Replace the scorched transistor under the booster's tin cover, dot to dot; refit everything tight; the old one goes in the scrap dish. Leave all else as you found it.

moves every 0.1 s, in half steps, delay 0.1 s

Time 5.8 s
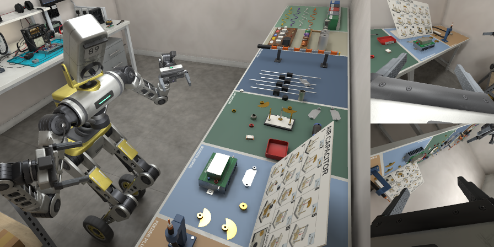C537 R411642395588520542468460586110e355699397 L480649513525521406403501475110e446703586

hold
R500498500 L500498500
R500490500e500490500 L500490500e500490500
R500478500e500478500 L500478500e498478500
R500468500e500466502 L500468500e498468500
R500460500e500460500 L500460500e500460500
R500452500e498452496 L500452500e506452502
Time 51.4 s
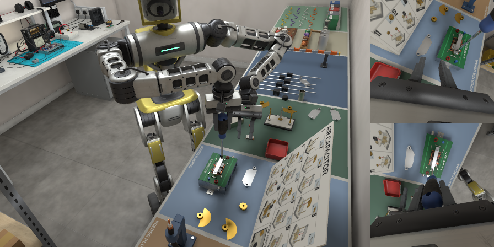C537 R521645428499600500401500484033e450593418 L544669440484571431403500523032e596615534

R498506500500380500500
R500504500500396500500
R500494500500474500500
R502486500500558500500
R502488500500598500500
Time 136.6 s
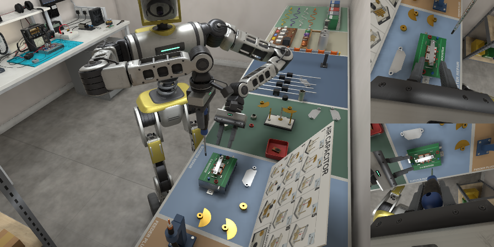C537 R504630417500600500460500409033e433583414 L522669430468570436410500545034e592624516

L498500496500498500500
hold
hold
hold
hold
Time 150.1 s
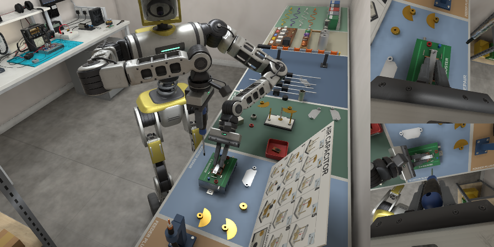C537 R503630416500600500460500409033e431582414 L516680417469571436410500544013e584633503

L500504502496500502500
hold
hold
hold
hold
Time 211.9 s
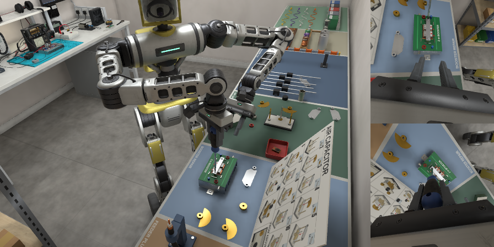C537 R513646412500600500465500594032e441595415 L531669450457571444420499561034e597610536

R500504498500622500500
R500504498500622500500
R500504498500622500500
R498504498502622500500
R498504498502622500500
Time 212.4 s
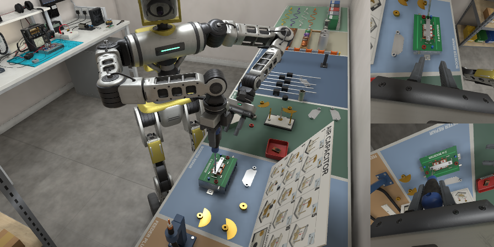C537 R513646411500600500569500572032e441594415 L531669450457571444420499561034e597609535

R498506498500622500500
R498504498500622500500
R498504498500622500500
R498506500500622500500
R498504500500606500500
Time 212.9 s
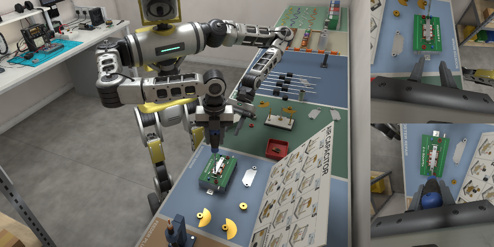C537 R512646411500600500595500469032e441593415 L531669450457571444420499561034e597609535

R500494498500528500500
R500486498500444500500
R502488500500402500500
R502498502500392500500
R504502500500392500500
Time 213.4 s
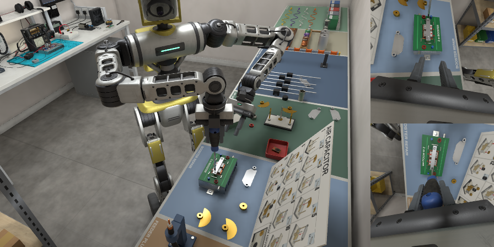C537 R513644411500600500599500511032e441593415 L531669450457571444420499561034e597609535

R502502500500392500500
R502500502500392500500
R502498502500392500500
R502498502500392500500
R500500502500392500500
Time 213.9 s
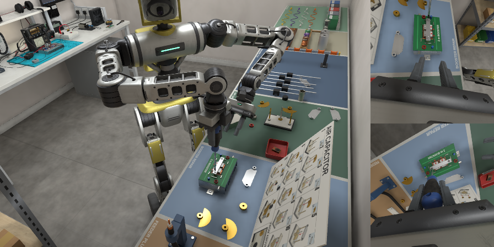C537 R513644411500600500542500591032e441593415 L532669450457571444420499561034e597609535

R500500502500392500500
R500500502500392498500
R500500502500392498500
R500500502498392500500
R498500502498392500500
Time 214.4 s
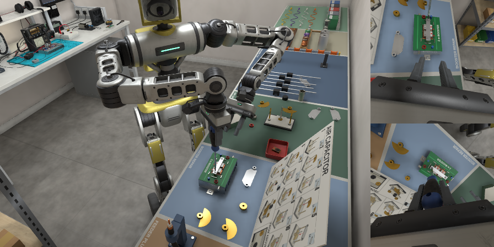C537 R513645412500600500445500583032e441594415 L531669450457571444420499561034e597609535

R498500502500392500500
R498498500500392500500
R498498500500392502500
R498500500500392502500
R498500500500392500500
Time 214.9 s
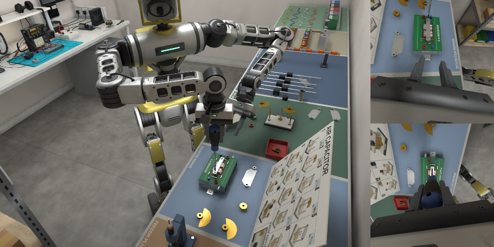C537 R513644412500600500400500496032e441594415 L531669450457571444420499561034e597609535

R498500500500392500500
R498500500500392500500
R498508498500392500500
R498514498500400500500
R498510498500438500500
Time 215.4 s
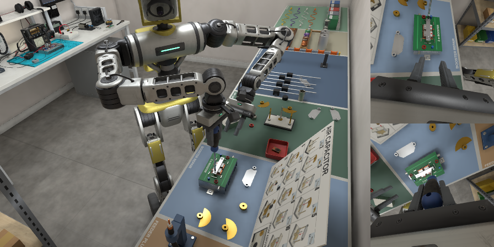C537 R512646412500600500450500413032e440595415 L531669450457571444420499561034e597609535

R500506500500478500500
hold
hold
R500504500500534500500
R500504502500566500500
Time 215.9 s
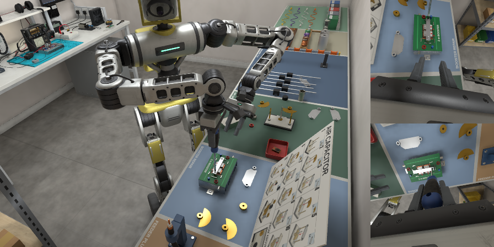C537 R512646412500600500450500413032e440595415 L531669450457571444420499561034e597609535

R500504502500580500500
R500504500500580500500
R500504500500562500500
R500504500500544500500
R500504500500536500500
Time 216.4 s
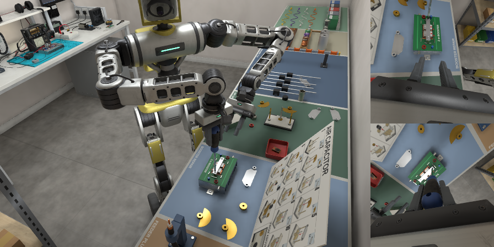C537 R512646412500600500412500452032e440595415 L531669450457571444420499561034e597609535

R500504498502534500500
R500504498502532500500
R500500500500496500500
hold
hold
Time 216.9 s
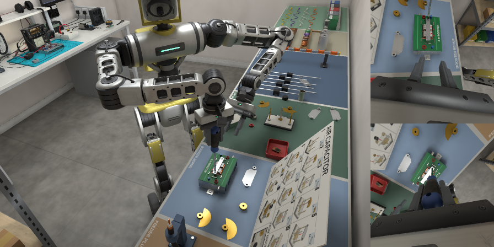C537 R512646412500600500409500459032e440595415 L531669450457571444420499561034e597609535

hold
hold
R500502500500520500500
R500504500500536500500
R500506500500526500500
hold
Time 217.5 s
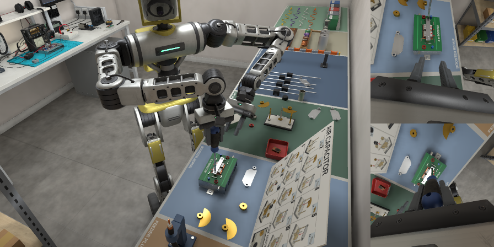C537 R512646412500600500404500471032e440595415 L531669450457571444420499561034e597609535

hold
R500502500500494500500
R500500498500484500500
R500490500500486500500
R500482500500492500500
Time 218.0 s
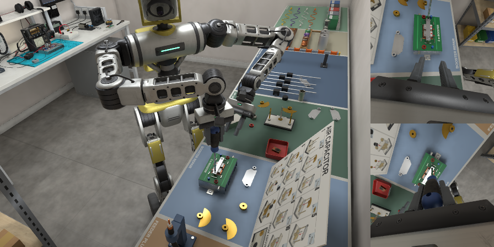C537 R512646412500600500405500468032e440595415 L532669450457571444420499561034e597609535

R503482506500486500500
R507488513500476500500
R510494521500472500500
R514498527500470500500
R515500533500470500500
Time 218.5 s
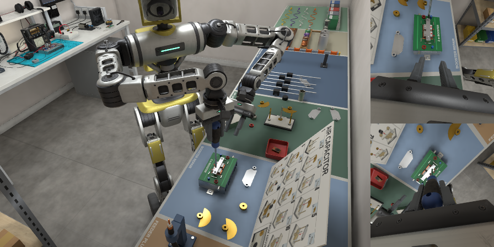C537 R514643415500600500413500450032e443593415 L531669450457571444420499561034e597609535

R517500538500470500500
R519500538500470500500
R517500538500470500500
R514500531500472500500
R512500523500472500500
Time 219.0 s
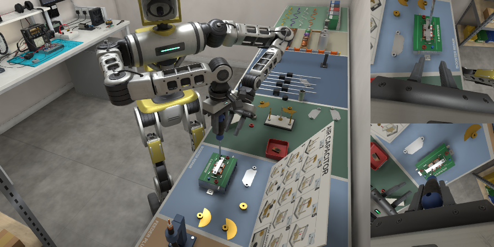C537 R519643425500600500431500427032e448593417 L532669450457571444420499561034e597609535

R507506513500472500500
R503514506500470500500
R500518502500470500500
R500516500500472500500
R500510500500484500500
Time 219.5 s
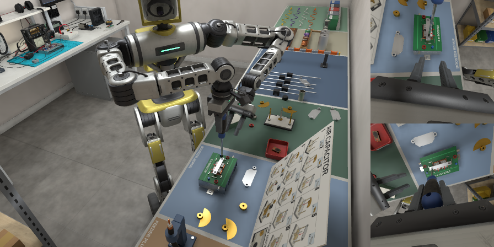C537 R520646428500600500454500411032e449595418 L531669450457571444420499561034e597609535

hold
hold
R500506500500534500500
R500506500500566500500
R500506500500578500500
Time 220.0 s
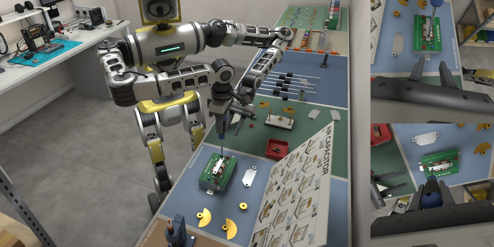C537 R520646428500600500450500413033e449595418 L531669450457571444420499561034e597609535

R500500500500488500490
R500500498500456500490
R500500498500486500490
hold
hold
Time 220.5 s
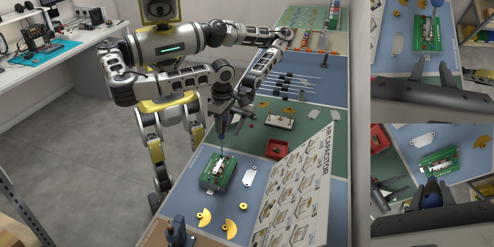C537 R520646428500600499445500416033e449595418 L531669450457571444420499561034e597609535

R498502500500520500500
R498504500502536500500
R498504500502526500500
hold
hold
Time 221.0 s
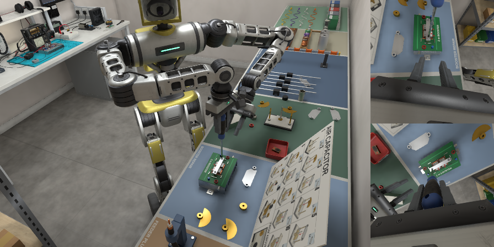C537 R520646428501600500433500426033e448595417 L531669450457571444420499561034e597609535

R500504502502522502500
R500504502502538502500
R500504500500544500500
R500504500500544500500
R500504500502544500500
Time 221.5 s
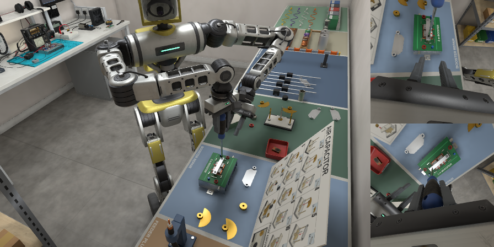C537 R520646428500600500416500446033e449595418 L531669450457571444420499561034e597609535

R500504500502540500500
R500504498500530500500
hold
hold
R500500498500496500500
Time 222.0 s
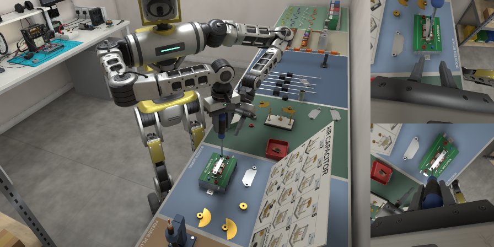C537 R520646428500600500408500460033e449595418 L531669450457571444420499561034e597609535

R500496498500486500500
R500488500500488500500
R500478500 L500500500500500500503
R500466498498504500500 L502502506
R498460494496512498500 L507506515500502498510
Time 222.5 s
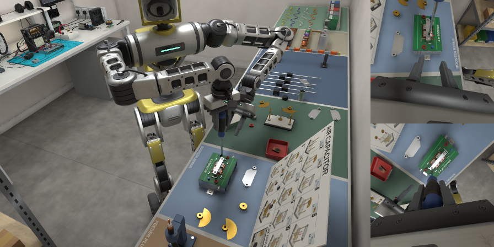C537 R520643428500600500411500454033e449594418 L532669450457571444420499561037e597609535

R495460486493532491500 L515516537502508496500
R492464473487552483500 L525526560504512496512
R491466467486564479500 L530530575504514496500
R491466467488568475500 L532530579502516496509
R490466469490570471500 L530528579502516494500
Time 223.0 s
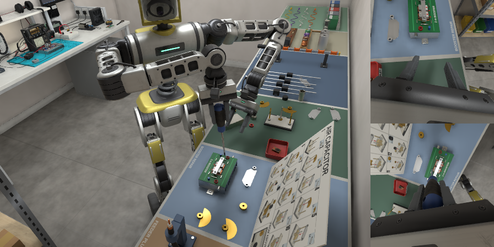C537 R518633422511599488401510495033e443588416 L537675464454574450426500568067e596603545

R490466471492570469500 L528526575504516494506
R488464475495568467500 L524518570504518496500
R488464481497566464500 L521512566504518496500
R487464485499566462500 L515506563504518496500
R487462489501564460500 L513502559502518496500
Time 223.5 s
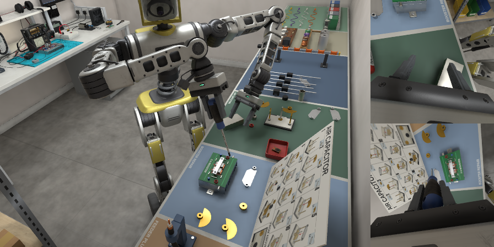C537 R515622415529590468430543557033e430585414 L545680486450577461439500579073e592592559

R487462493503562458500 L512496555502518496500
R486462497506560456500 L510492553502518498503
R486466497506552456500 L506490547502516498500
R488470497505544460500 L505492539502512498500
R490478499506532470500 L504494528502510500500
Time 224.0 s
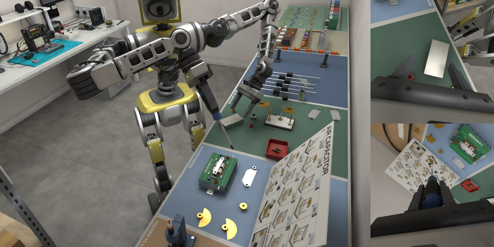C537 R511612413542577452488557582033e423585413 L547678499447579470451500587076e587584566

R494486502506522480500 L503496518502508500500e491500513
R498494500 L501500508e495502510
R500498500500502498500 L500500502
hold
hold
hold
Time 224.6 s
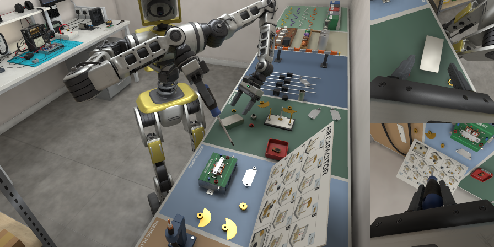C537 R510610413544574450501555583033e422586413 L547678502446579473454499589076e586584568

L488516495
L477532488
L473538486
L475538488
L477534490
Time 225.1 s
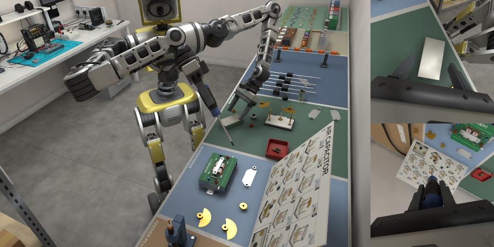C537 R510610413544574450501555583033e422586413 L542686499446579473454499589076e591590561

L481528490
L485524491
L487522493
L490514495
L498504498500500500460
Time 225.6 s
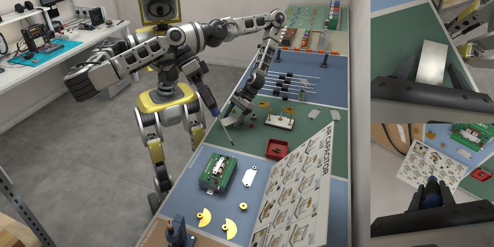C537 R510610413544574450501555583033e422586413 L538692497446579473454499589076e593596556

L500500500500500500460
L500498500500500500460
L500498500500500500490
L500500500500500500490
L500500500500500500490
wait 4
L500482498
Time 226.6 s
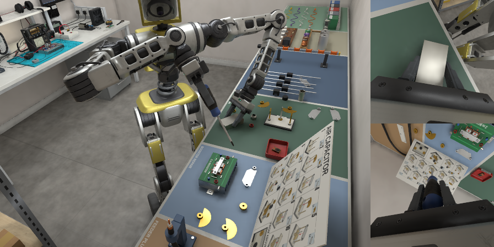C537 R510610413544574450501555583033e422586413 L538692497446579473454499589053e593597555

L501464492
L498458472500496498500
L496464448500490498500
L497470417500486498500
L495474395502482498500
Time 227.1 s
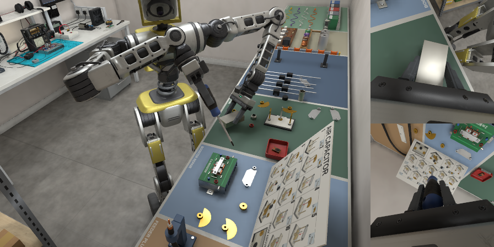C537 R510610413544574450501555583033e422586413 L538684491448580471451499587053e593595556

L495476385502480498500
L493476385500478498500
L489476387500476498500
L481478386500476498500e506540406
L473482387500474500500
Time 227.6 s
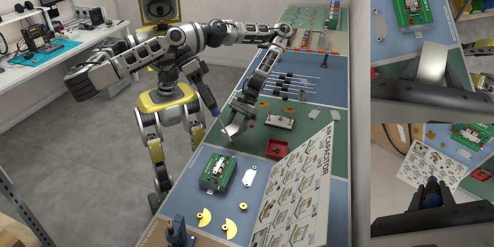C537 R510610413544574450501555583033e422586413 L535676457456582462434499575053e597610532

L465486391498472500500
L454488396498470502500
L448490399498468502500
L449494412498470502500
L452498428496474502500
